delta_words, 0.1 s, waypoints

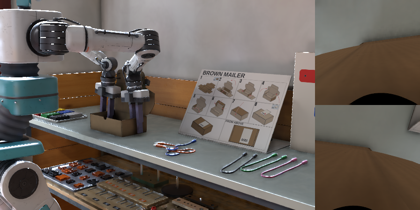R -83 373 1641, 7 100 -7, 70 -10 -70, 22. L -231 365 1789, -7 99 7, 70 10 -70, 37. Base. Camera 393, 0 16 99, 100 0 0

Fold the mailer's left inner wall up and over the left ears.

R right 1 up 2 near 1 tipaway 0 close 1 L down 1 away 1 tipaway 0 close 1 B500500500
